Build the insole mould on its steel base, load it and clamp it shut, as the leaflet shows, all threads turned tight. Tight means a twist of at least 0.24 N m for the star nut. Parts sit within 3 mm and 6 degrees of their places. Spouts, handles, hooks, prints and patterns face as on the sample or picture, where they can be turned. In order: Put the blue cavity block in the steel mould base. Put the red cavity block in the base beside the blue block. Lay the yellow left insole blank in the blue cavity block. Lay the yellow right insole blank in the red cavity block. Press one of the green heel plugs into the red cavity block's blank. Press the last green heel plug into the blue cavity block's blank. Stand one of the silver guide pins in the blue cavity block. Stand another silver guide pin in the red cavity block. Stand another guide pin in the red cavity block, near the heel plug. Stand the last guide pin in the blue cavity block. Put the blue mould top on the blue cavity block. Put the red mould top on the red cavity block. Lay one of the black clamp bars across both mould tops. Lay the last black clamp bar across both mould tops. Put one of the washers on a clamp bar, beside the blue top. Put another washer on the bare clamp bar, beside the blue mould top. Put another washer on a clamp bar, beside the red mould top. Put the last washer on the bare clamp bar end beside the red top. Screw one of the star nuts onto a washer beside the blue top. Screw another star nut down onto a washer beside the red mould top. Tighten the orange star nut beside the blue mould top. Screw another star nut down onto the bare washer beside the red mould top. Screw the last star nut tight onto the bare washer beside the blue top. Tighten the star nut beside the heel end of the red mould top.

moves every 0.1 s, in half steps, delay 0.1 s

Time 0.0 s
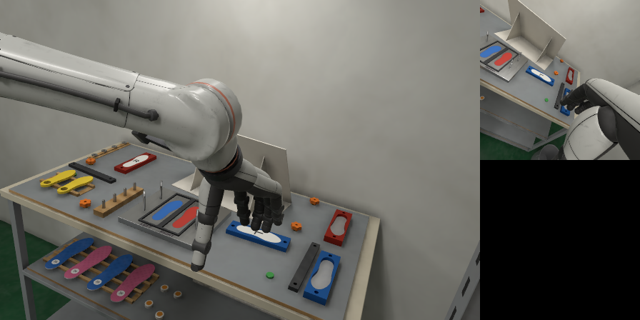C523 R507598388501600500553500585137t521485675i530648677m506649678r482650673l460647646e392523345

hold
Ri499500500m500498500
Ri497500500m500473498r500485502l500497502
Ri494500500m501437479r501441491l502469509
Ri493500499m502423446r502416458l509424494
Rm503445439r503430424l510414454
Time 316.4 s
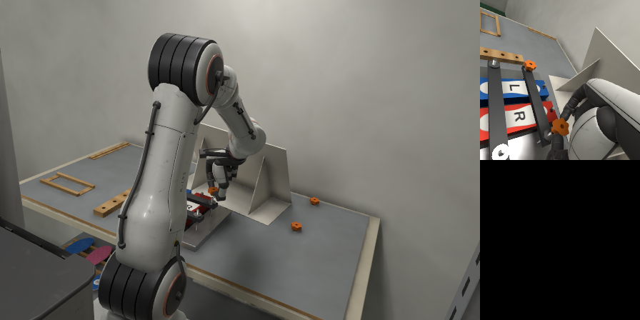C523 R498643509499600503465496593016t525542654i524593655m509564589r486560580l469560572e484527396

hold
R499498496
hold
hold
hold
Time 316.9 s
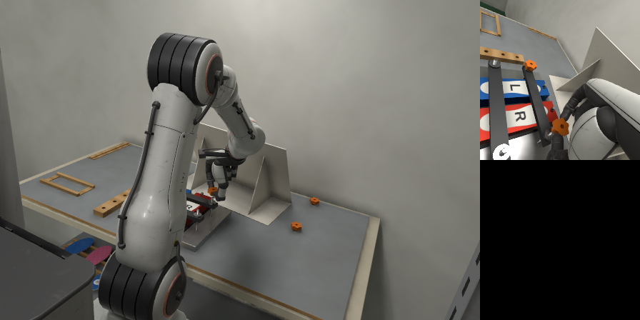C523 R498643509499600503465496593016t525542654i524593655m509564589r486560580l469560572e484527395

R501498496
R499500494
R500500490500500502500
R500500490
R500502492500498502500
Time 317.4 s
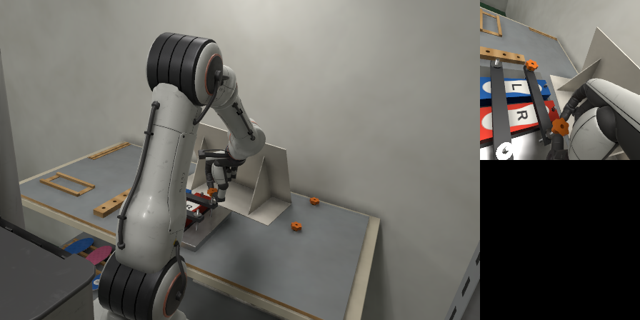C523 R498643508498600503465496593016t525542654i524593655m509564589r486560580l469560572e484527395

R499504494
R501506496
R500508498
R500508498
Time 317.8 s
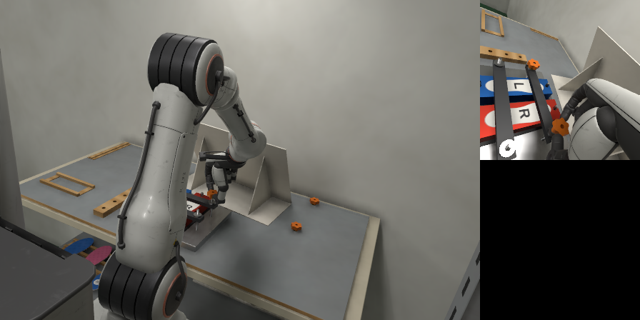C523 R498645507498600503464497593016t525542654i524593655m509564589r486560580l469560572e484527396

R500508498
R500508498
R500508498t499506498r499501499
R500506498
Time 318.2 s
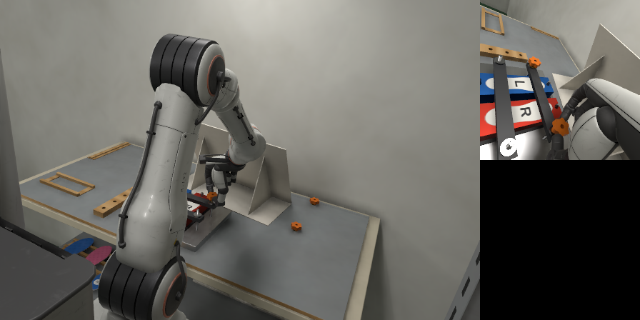C523 R498647507497600503464497593016t525542654i524593655m509564589r486561579l469560572e485527397

hold
R500498498
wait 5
R498498500502500499500t500504499i501495499
R494498499503500497500t500501500i500499500
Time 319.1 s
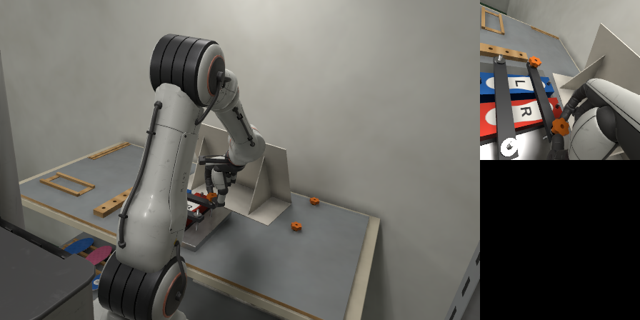C523 R498647507498600503464496593016t524542654i525593655m509564589r485561579l468560572e484527396

R473498492t500499500i500501500
R457500482i500502500
R472498471t501499500i500503500
R503498470500500498500t500497500m500499505r500499502l500499502
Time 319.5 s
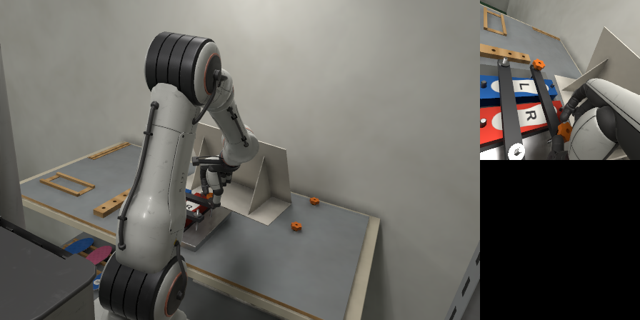C523 R492647504500600504464496593018t524540654i524595656m509564589r485561579l468560572e482526392

R529498492t500496500m500499508r501497509l501497507
R545498519m500499508r500499507l501498505
R559500518t500498501m500500508r500499504l501498507
R567500505i499498500m500499507r500500503l501499505
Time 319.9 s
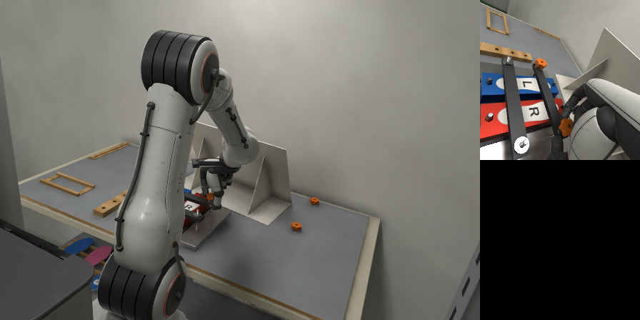C523 R498647506500600504463496593024t524537654i524600657m509563597r486559586l469557578e484527395

R533500526i499495499l501498504
R490498553i500495499r500500503l501500502
R460500530i500499500m500500501r500500503l501500501
R449498488m500500502r500500503l501500502
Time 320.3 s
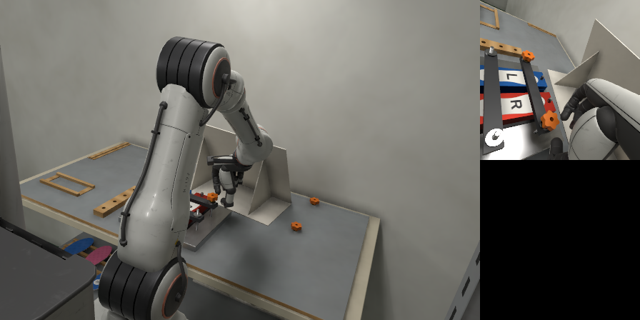C523 R502647513499600503464497593022t524536655i524596656m509562603r486558590l470556583e486529400

R441496480i500501500
R436498491t504503499r500499502l500500501
R468500472t504507498
R509500445t502508498
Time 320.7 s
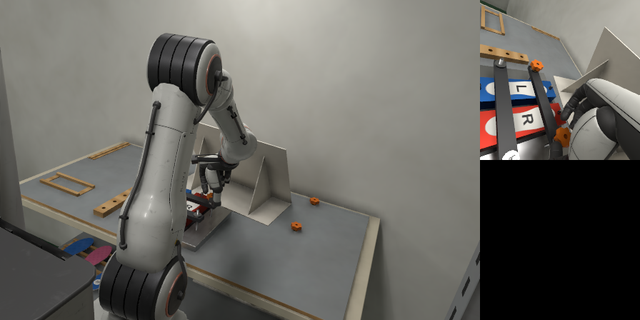C523 R491647509500600504464496593025t524533655i524597656m509562605r486558593l470555584e482527395

R539498466t500502499
R550498508t499500500
R560500516t499498501
R566500507
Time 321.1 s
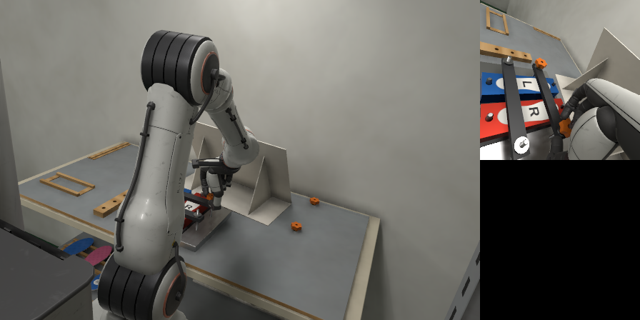C523 R498647505500600505463496593023t524537654i524600657m509562605r486557593l470556584e484527395

R531500526i500495499
R488500553i500495499
R462500530i500499500
R451498490r500500501
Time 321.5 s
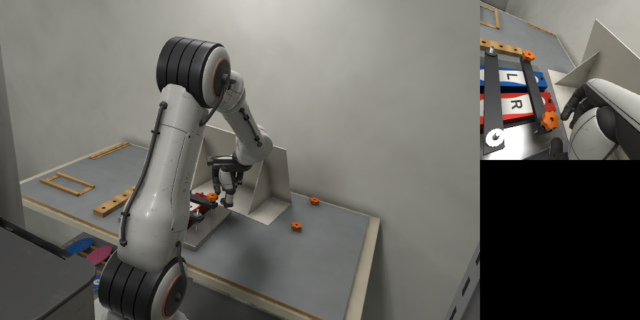C523 R501648512500600503464497593022t523536655i524596656m509562605r486557593l470556584e486529400

R441496480i500501500
R437498489t504503499
R468498472t505507498
R508500447t503508498
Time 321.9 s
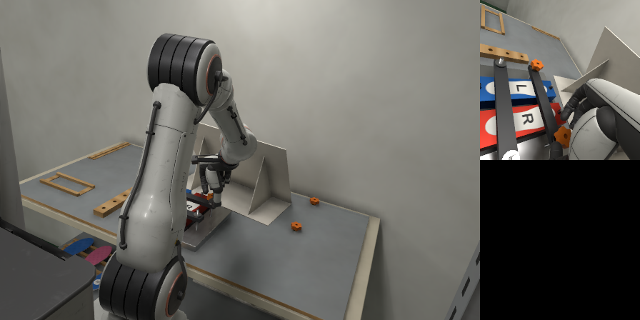C523 R491647508500600504464496593023t524535655i524597656m509562605r486557594l470556584e482527395

R539498466t500502499
R548498507t499500500
R558500516
R564500507t499499501
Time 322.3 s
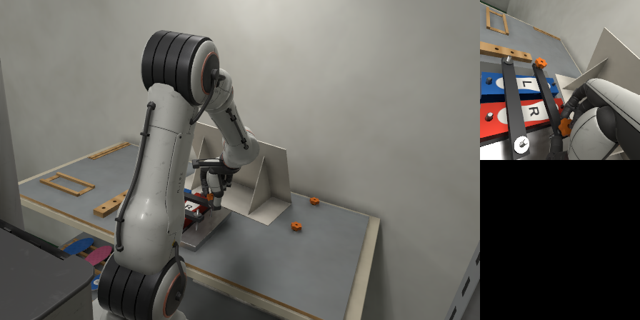C523 R498647505500600505463496593023t524537654i524600657m509562605r486557594l470556584e484527395

R533500526i500495499
R490498553i500495499
R460498530i500499500
R449498488
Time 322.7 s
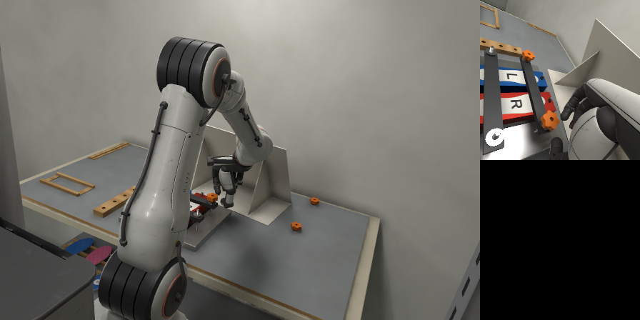C523 R502647513499600504464497593022t524536655i524596656m509562605r486557594l470556584e486529400

R441496480i500501500
R436498491t504503499
R468500472t505507498
R508500447t503507498
